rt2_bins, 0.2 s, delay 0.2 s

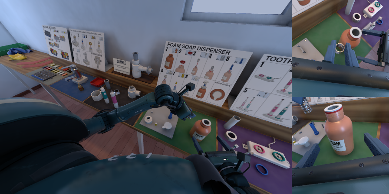R 408 -137 79, 85 46 -27, 48 -88 1, 110. L 452 -29 170, 44 -60 -67, -81 -59 0, 22. Base. Camera 103 37 548, 64 32 -69, 45 -89 0

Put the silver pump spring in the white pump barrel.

0 128 128 128 128 128 128 0 129 107 129 128 128 124 255 128 128 128
